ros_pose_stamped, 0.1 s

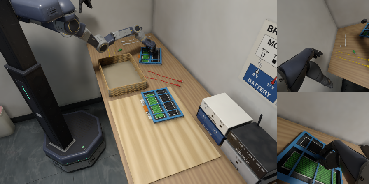R 639 -448 39, 5 -5 -100, 34 -94 6, 6, tips 14 36 124, 24 57 126, 6 58 125, -10 43 56, -22 42 51. L 487 23 357, 0 0 -100, -100 0 0, 96, tips 15 12 123, 21 -106 124, 4 -106 125, -13 -107 122, -28 -104 102. Base. Camera -559 -964 804, 65 34 -68, 46 -89 0
right_pose: {position: {x: 0.6389, y: -0.4483, z: 0.0388}, orientation: {x: 0.984, y: 0.176, z: 0.020, w: 0.027}}
right_gripper: {position: 0.0064}
right_thumb: {thumb_x: 0.0144, thumb_y: 0.0359, thumb_z: 0.1243}
right_index: {index_x: 0.0236, index_y: 0.0568, index_z: 0.1259}
right_middle: {middle_x: 0.0059, middle_y: 0.0579, middle_z: 0.1248}
right_ring: {ring_x: -0.0104, ring_y: 0.0430, ring_z: 0.0557}
right_little: {little_x: -0.0218, little_y: 0.0416, little_z: 0.0509}
left_pose: {position: {x: 0.4872, y: 0.0230, z: 0.3571}, orientation: {x: 0.707, y: -0.707, z: -0.001, w: 0.000}}
left_gripper: {position: 0.0960}
left_thumb: {thumb_x: 0.0150, thumb_y: 0.0120, thumb_z: 0.1231}
left_index: {index_x: 0.0211, index_y: -0.1057, index_z: 0.1242}
left_middle: {middle_x: 0.0040, middle_y: -0.1062, middle_z: 0.1253}
left_ring: {ring_x: -0.0125, ring_y: -0.1069, ring_z: 0.1215}
left_little: {little_x: -0.0281, little_y: -0.1044, little_z: 0.1022}
base: {forward: 0.0000, left: 0.0000, turn_left: 0.000}

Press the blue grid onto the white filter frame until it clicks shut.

right_pose: {position: {x: 0.6395, y: -0.4483, z: 0.0346}, orientation: {x: 0.984, y: 0.176, z: 0.020, w: 0.027}}
right_gripper: {position: 0.0000}
right_thumb: {thumb_x: 0.0174, thumb_y: 0.0580, thumb_z: 0.1163}
right_index: {index_x: 0.0211, index_y: 0.0439, index_z: 0.1208}
right_middle: {middle_x: 0.0056, middle_y: 0.0486, middle_z: 0.1204}
right_ring: {ring_x: -0.0106, ring_y: 0.0434, ring_z: 0.0555}
right_little: {little_x: -0.0214, little_y: 0.0416, little_z: 0.0509}
left_pose: {position: {x: 0.4872, y: 0.0231, z: 0.3570}, orientation: {x: 0.707, y: -0.707, z: -0.002, w: 0.000}}
